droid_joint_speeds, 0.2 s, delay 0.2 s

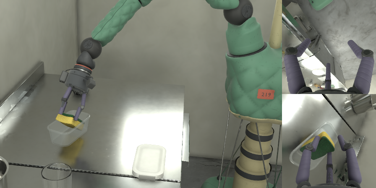R joints 57 40 17 59 44 22 10, 518 -764 915, 60 -21 -77, 72 -26 64, 56. L joints -31 29 10 88 -19 64 41, 493 -48 1142, 0 0 -100, 0 100 0, 102. Torso joints 285. Camera 1678 -404 1557, -90 -9 -42, -12 99 4

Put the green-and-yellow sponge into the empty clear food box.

[0.00, 0.00, 0.00, 0.00, 0.01, 0.00, -0.01, 0.14, 0.00, 0.00, 0.00, 0.00, 0.00, 0.00, 0.00, 0.00, 0.000]
